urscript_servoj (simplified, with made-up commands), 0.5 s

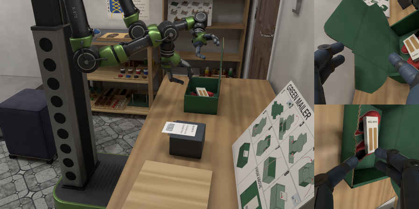R joints -20 -1 113 6 -113 4, 492 -46 933, 56 27 -78, 76 19 62, 26, tips 0 -22 146, 12 21 147, -12 21 147. L joints 14 14 90 50 -112 -40, 593 132 1021, 44 -87 -22, -61 -11 -79, 72, tips 0 45 146, 12 -44 147, -12 -44 147. Torso joints 695. Base. Camera 581 -1217 1378, -17 88 -44, 98 18 -1
right: servoj([-0.3577, -0.0243, 1.9709, 0.1110, -1.9662, 0.0721])
right: rq_move(203)
right: set_thumb([0.000, -0.022, 0.146])
right: set_index([0.012, 0.021, 0.147])
right: set_middle([-0.012, 0.021, 0.147])
left: servoj([0.2440, 0.2444, 1.5653, 0.8669, -1.9582, -0.7047])
left: rq_move(109)
left: set_thumb([0.000, 0.045, 0.146])
left: set_index([0.012, -0.044, 0.147])
left: set_middle([-0.012, -0.044, 0.147])
set_torso([0.695])
set_base([0.000, 0.000, 0.0000])

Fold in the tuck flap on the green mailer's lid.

right: servoj([-0.2362, -0.0411, 1.9427, 0.4616, -1.9707, 0.3475])
right: set_middle([-0.012, 0.022, 0.147])
left: servoj([0.1627, 0.4199, 1.3234, 0.8962, -1.9198, -0.6380])
left: rq_move(108)
left: set_middle([-0.012, -0.043, 0.147])
